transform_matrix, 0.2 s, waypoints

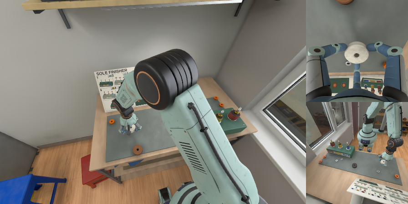R 423 256 863, 0 0 -100, 52 85 0, 52, tips 0 -35 140, 29 17 139, -29 16 139. Base. Camera 47 194 1534, 63 -13 -76, -21 -98 0
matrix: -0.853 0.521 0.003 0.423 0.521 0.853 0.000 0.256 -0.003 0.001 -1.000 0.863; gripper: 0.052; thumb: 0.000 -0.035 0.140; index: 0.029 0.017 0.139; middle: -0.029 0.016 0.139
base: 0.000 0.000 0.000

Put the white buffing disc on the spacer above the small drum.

matrix: -0.848 0.530 0.002 0.416 0.530 0.848 0.004 0.212 0.000 0.005 -1.000 0.890; gripper: 0.037; thumb: 0.000 -0.029 0.138; index: 0.020 0.012 0.137; middle: -0.021 0.012 0.136
base: -0.001 0.000 0.000
